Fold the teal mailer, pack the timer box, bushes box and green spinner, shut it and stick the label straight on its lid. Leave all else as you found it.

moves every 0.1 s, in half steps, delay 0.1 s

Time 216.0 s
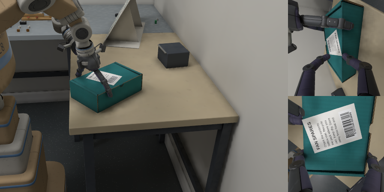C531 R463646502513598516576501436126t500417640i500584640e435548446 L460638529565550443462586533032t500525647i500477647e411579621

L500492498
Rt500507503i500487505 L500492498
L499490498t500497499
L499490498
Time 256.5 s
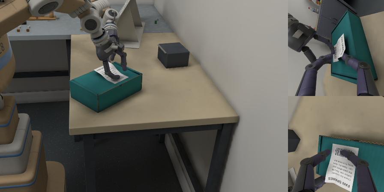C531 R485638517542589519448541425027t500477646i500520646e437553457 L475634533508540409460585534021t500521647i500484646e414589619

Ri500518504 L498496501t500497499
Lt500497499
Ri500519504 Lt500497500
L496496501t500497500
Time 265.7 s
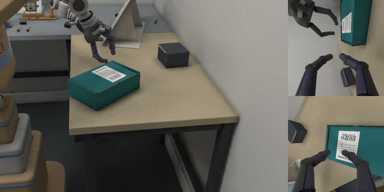C531 R473627529541589520448541425030t500477646i500523647e430547465 L462620564573525436481597516016t500517646i500484646e374590650

R496536524
R499528504
R499522498
R497512497
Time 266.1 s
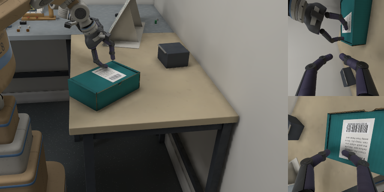C531 R473636536541589519448541425030t500477646i500523647e431553473 L462621564573525436481597516016t500517646i500484646e374590650

Ri500503501
R496492501i500505502
R492482498i500506502
R482480481i500506502
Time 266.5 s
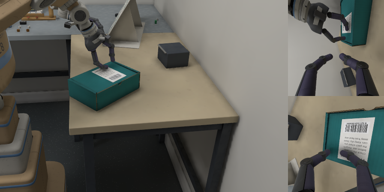C531 R472637536541589519448541425026t500477646i500519645e431554473 L462621564573525436481597516016t500517646i500484646e374590650

R473490467i500502500
R478506472i500499500
R489518487
R497516495
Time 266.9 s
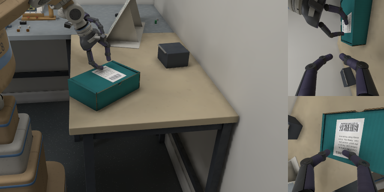C531 R468636532542589520448541425031t500477646i500524647e431551468 L462620564573525436481597516016t500517646i500484646e374590650

R497506497
R496494499i500504502
R493482496i500506502
R482482481i500506502
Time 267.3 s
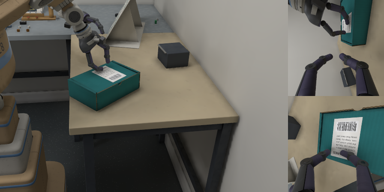C531 R468637531541589520448541425026t500477646i500519646e432552468 L462621564573525436481597516016t500517646i500484646e374590650

R473490469i500502500
R477508474e501494486
R489518487i500499499
R497514495
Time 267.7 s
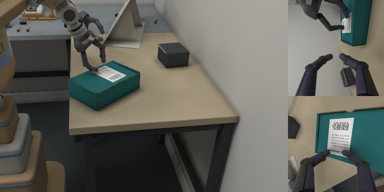C531 R464636527542589520448541425031t500477646i500524647e431549465 L462621564573525436481597516016t500517646i500484646e374590650

R499506498i500501501
R498488500i500503502
R500472500i500504503
R500474498
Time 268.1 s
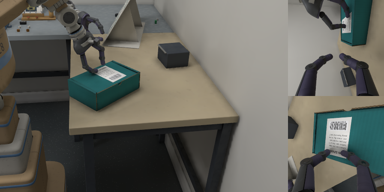C531 R464637527541589520448541425028t500477646i500521646e431549465 L462621564573525436481597516016t500517646i500484646e374590650

R499486498i500501500
Ri500499499
hold
R499494498t500494500i500505500 Lt500506500i500494501
R500476492t500482500i500518500 Lt500518500i500482501
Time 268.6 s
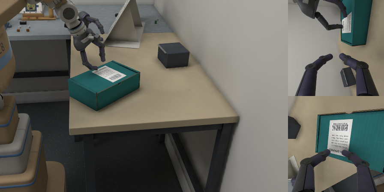C531 R464634527541589520448541425030t500477646i500523646e431548464 L462621564573525436481597516016t500517646i500484646e374590650

R502456482t500481500i500519500 Lt500520500i500479500
R506448458
R508454434
R508462417i500503500
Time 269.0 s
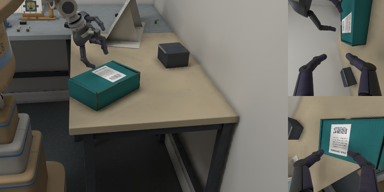C531 R465627523542589520448541425065t500458646i500540647e429544458 L462621564573524436481597516054t500536646i500465647e374590650

R508472407
R507476403e493486412
R507476403e487490410
R507478405e482496411
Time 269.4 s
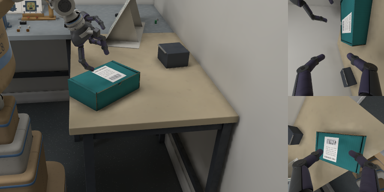C531 R467620504542589520448541425069t500457646i500543647e429540439 L462621564573525436481597516059t500538646i500462646e374590650

R507478403
R507476403
R507476403
R505482419
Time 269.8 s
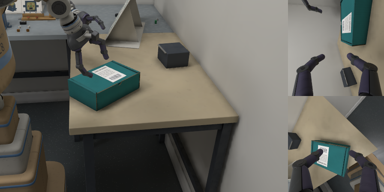C531 R468617487542589520448541425070t500457646i500543647e424540420 L462621564573525436481597516059t500538646i500462646e374590650

R502486439
R502490466
hold
hold
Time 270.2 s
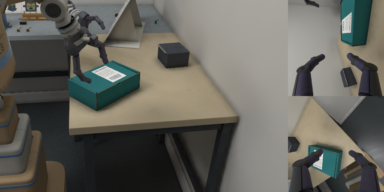C531 R470613471541589520448541425070t500457646i500543647e419543408 L462621564573525436481597516059t500538646i500462646e374590650

hold
hold
hold
hold
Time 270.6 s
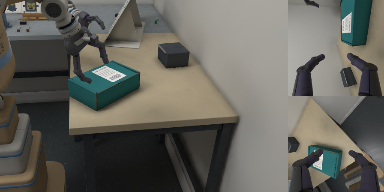C531 R470613471541589520448541425070t500457646i500543647e420542408 L462621564573525436481597516059t500538646i500462646e374590650

hold
hold
hold
hold
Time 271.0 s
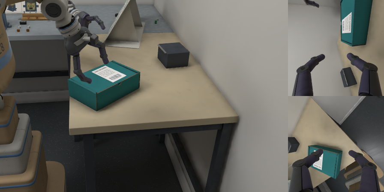C531 R470613471541589520448541425070t500457646i500543647e420542408 L462621564573525436481597516059t500538646i500462646e374590650

hold
hold
hold
hold
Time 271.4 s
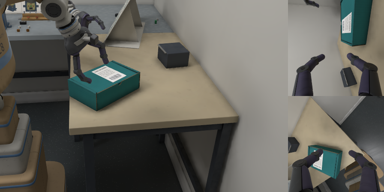C531 R470613471541589520448541425070t500457646i500543647e420542408 L462621564573525436481597516059t500538646i500462646e374590650

done
